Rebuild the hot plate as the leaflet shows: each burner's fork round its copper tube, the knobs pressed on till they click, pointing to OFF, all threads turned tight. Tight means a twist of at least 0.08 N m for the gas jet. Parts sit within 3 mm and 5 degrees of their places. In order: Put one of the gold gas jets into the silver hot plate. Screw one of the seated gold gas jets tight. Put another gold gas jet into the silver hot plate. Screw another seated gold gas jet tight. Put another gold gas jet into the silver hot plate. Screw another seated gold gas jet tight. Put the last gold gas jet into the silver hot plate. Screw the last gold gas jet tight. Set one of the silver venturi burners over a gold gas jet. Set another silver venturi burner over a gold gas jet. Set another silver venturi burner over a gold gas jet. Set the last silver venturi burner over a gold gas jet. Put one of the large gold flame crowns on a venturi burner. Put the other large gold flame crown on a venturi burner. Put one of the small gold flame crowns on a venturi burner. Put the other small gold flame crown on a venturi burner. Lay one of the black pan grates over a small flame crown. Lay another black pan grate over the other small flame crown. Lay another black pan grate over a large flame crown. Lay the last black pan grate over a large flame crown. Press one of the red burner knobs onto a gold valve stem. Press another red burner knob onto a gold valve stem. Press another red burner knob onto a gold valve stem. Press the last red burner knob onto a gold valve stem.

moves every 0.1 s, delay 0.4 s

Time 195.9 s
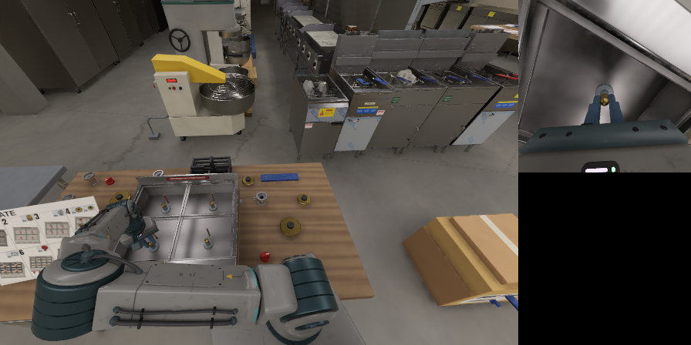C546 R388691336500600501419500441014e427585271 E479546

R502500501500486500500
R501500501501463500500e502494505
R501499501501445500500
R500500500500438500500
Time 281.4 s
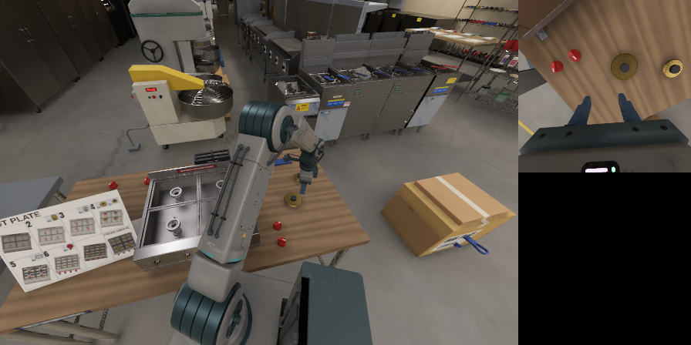C544 R545666395501600499523501597050e502554341 E422544

B490502490
R498499501 B499501494
B504501488
B507501475
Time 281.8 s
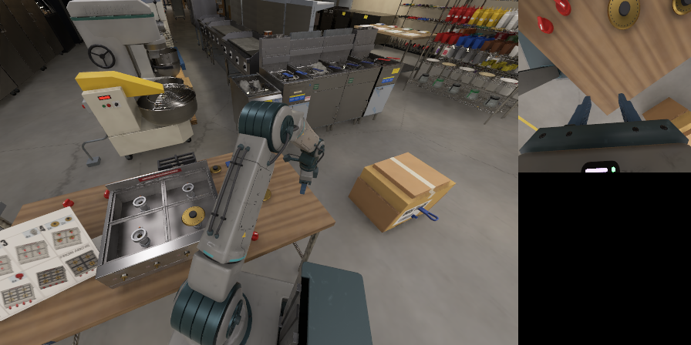C544 R545666395501600499523501597050e499554341 E422544

R501500499 B509501461
R502500499 B512501450
B514501440
R500500500 B516500432
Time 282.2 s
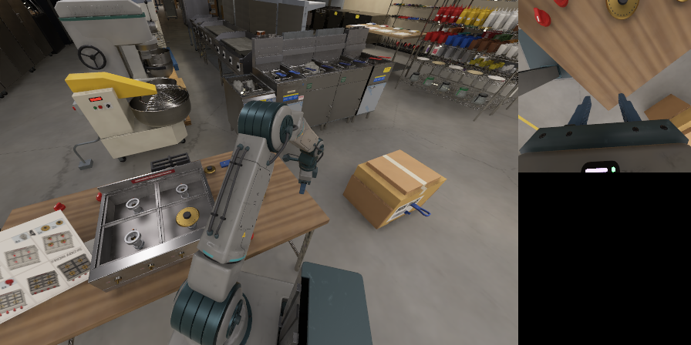C544 R545666395502600499523501597050e499554341 E422544

B518500424
R501500499 B520500417
B522499412
B523499406
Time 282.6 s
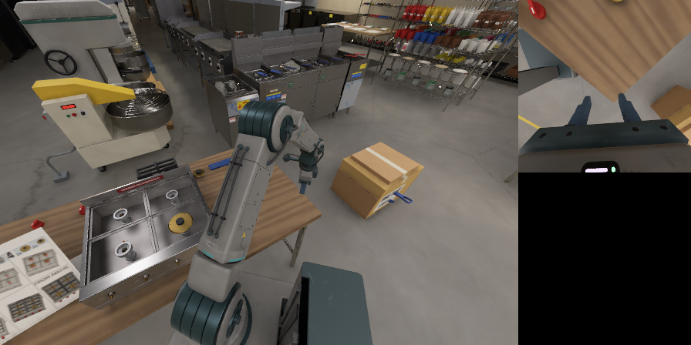C544 R545666395502600499523501597050e499554341 E422544

B523499404
R500500500 B523499403
B523498404
B523498406
